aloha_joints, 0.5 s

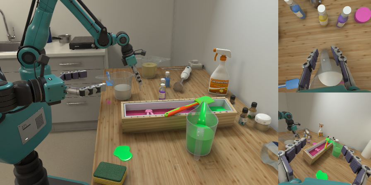R joints 27 16 151 86 78 92, 513 -144 308, 63 77 -7, 77 -64 -3, 116. L joints 23 25 142 -1 70 2, 530 394 96, 31 14 -94, 43 -90 0, 47. Torso joints 187. Camera 788 -728 562, -20 88 -43, 97 22 0
[0.405, 0.445, 2.472, -0.010, 1.220, 0.037, 0.40, 0.472, 0.286, 2.636, 1.499, 1.356, 1.611, 1.00, 0.187]

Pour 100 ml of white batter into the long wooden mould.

[0.405, 0.445, 2.472, -0.011, 1.222, 0.037, 0.00, 0.472, 0.286, 2.636, 1.499, 1.356, 1.611, 1.00, 0.187]
